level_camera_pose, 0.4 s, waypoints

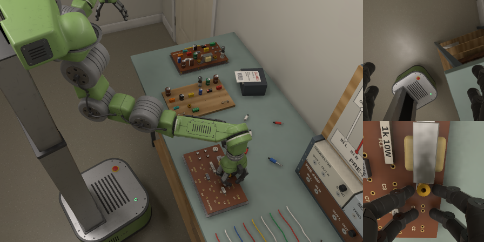R 183 1081 598, 3 100 -8, 93 0 37, 22, tips 18 -19 146, 18 19 146, -18 15 145, -18 -15 145. L -367 934 1464, 0 100 0, 100 0 -2, 126, tips 18 74 147, 18 -74 147, -18 -74 147, -18 74 147. Base. Camera 1124, -1 77 63, 100 1 0
R546770400503600492593500537022t500500500i500500500m500500500r500500500 L408733616500600500600500498126t500500500i500500500m500500500r500500500 B500500500

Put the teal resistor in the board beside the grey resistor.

R546768400503600493593500537022i500500499m500504501r500496501
